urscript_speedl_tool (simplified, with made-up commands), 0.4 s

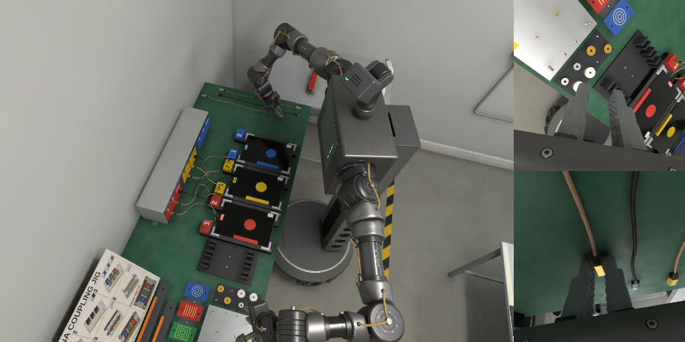R 198 1459 1237, 51 85 -16, 29 0 96, 12. L 32 1190 169, -35 88 33, -23 -42 88, 22. Base. Camera 1475, 4 86 51, 100 -5 0

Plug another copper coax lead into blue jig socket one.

right: speedl(in_tool([-0.002, -0.012, -0.121, 0.03, 0.06, -0.06]), a=5)
right: rq_move(254)
left: speedl(in_tool([0.000, 0.000, 0.000, 0.00, 0.00, 0.00]), a=5)
left: rq_move(203)
set_base([0.000, 0.000, 0.000])
